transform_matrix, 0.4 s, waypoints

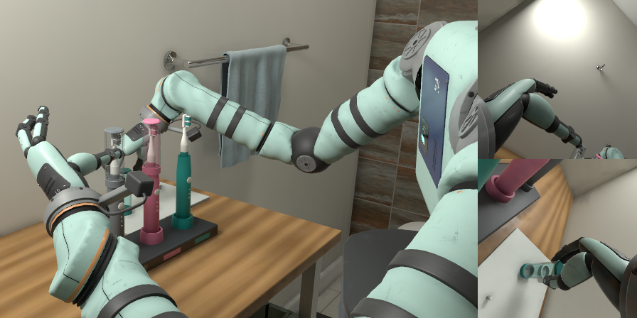R 609 -324 90, 26 -20 -95, 61 79 0, 26, tips 13 19 105, 18 58 106, 4 58 105. L 508 91 293, 4 -98 17, -89 -11 -44, 81, tips 13 10 103, 18 -89 104, 3 -89 105. Camera 212 715 482, 15 -94 -30, -98 -17 5
right matrix: -0.748 0.612 0.257 0.609 0.579 0.791 -0.198 -0.324 -0.324 0.001 -0.946 0.090; gripper: 0.026; thumb: 0.013 0.019 0.105; index: 0.018 0.058 0.106; middle: 0.004 0.058 0.105
left matrix: -0.448 -0.893 0.040 0.508 0.135 -0.111 -0.985 0.091 0.884 -0.435 0.170 0.293; gripper: 0.081; thumb: 0.013 0.010 0.103; index: 0.018 -0.089 0.104; middle: 0.003 -0.089 0.105

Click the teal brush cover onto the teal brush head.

right matrix: -0.748 0.612 0.257 0.609 0.580 0.791 -0.198 -0.325 -0.324 0.001 -0.946 0.101; gripper: 0.010; thumb: 0.014 0.031 0.102; index: 0.017 0.050 0.104; middle: 0.004 0.055 0.105
left matrix: -0.448 -0.893 0.040 0.508 0.135 -0.111 -0.985 0.091 0.884 -0.436 0.171 0.293
